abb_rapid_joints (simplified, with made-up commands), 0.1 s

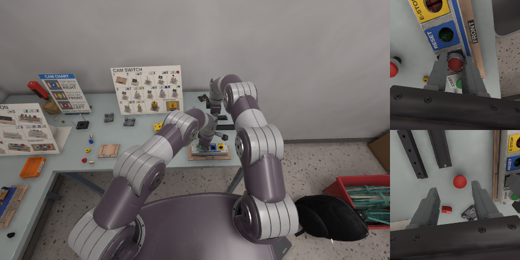R joints -1 60 18 51 0 50 -84, 596 -184 157, 1 1 -100, -99 10 -1, 54. L joints -39 66 21 54 -1 39 95, 457 -124 73, 0 0 -100, -83 56 0, 26. Torso joints 886. Base. Camera 15 -10 890, 56 -7 -82, -12 -99 0
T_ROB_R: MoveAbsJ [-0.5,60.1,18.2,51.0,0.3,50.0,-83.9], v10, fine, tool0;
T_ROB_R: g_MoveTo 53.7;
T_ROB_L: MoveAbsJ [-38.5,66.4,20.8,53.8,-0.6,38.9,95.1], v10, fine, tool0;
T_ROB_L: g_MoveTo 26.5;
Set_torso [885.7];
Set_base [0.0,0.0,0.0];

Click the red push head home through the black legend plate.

T_ROB_R: MoveAbsJ [-0.6,59.6,18.5,51.4,0.3,49.8,-83.8], v20, fine, tool0;
T_ROB_L: MoveAbsJ [-38.6,66.0,21.0,54.2,-0.6,38.8,95.1], v20, fine, tool0;
T_ROB_L: g_MoveTo 40.5;
